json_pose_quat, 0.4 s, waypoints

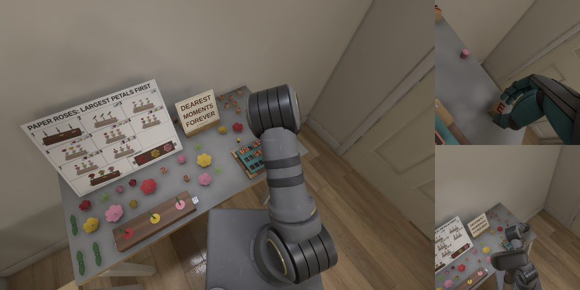R 506 -135 34, 0 0 -100, 63 -78 0, 27, tips 13 20 105, 20 59 106, 6 60 105. Base. Head 1 57. Camera 10 160 737, 54 1 -84, 1 -100 0
{"arm": {"position": [0.506, -0.135, 0.034], "rotation": [0.001, 0.942, 0.335, -0.001], "gripper": 0.027, "thumb": [0.013, 0.020, 0.105], "index": [0.020, 0.059, 0.106], "middle": [0.006, 0.060, 0.105]}, "base": [0.000, 0.000, 0.000], "head": [0.014, 0.999]}

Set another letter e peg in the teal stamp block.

{"arm": {"position": [0.507, -0.136, 0.026], "rotation": [0.002, 0.942, 0.335, -0.001], "gripper": 0.012, "thumb": [0.013, 0.024, 0.105], "index": [0.020, 0.049, 0.105], "middle": [0.006, 0.051, 0.105]}, "head": [0.014, 0.996]}
